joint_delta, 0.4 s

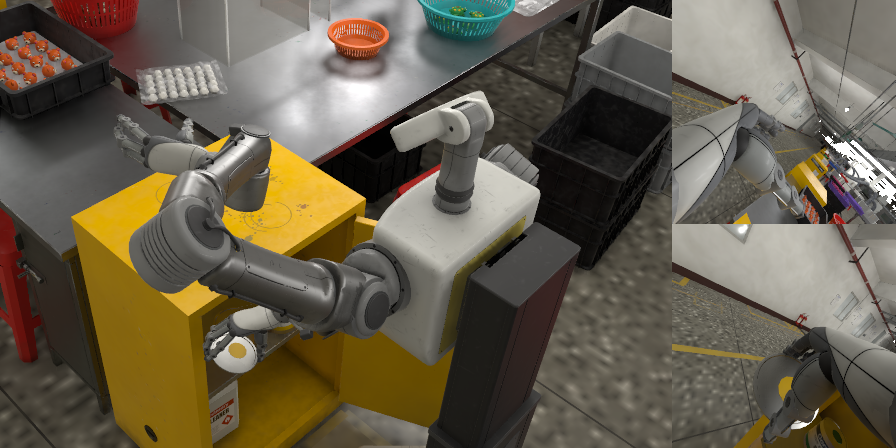R joints 23 9 -77 101 -9 -47 44, 407 218 343, 15 32 -94, 56 76 34, 104, tips 9 -12 132, 25 112 135, 7 112 136, -12 110 132. L joints -18 132 48 141 -143 76 10, 538 269 941, 90 -42 -7, -43 -89 -13, 104, tips 9 10 133, 25 -112 135, 7 -113 135, -11 -113 131. Torso joints 780. Camera -510 966 1797, 49 -57 -66, -73 -68 5

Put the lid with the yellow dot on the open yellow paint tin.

R504500500506504493500488t497506502i499500500m500499500r501499500 L506498500497506496493500 T457
